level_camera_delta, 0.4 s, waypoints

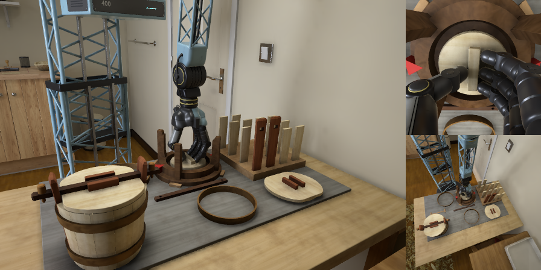R -39 402 911, 0 100 2, 88 -1 47, 16, tips 0 -20 174, 30 20 177, 0 19 177, -30 19 176. Base. Camera 471, 1 34 94, 100 -3 0

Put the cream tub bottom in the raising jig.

R501482499500500500505t500498500i500502500m500503500r500502501 B500500500
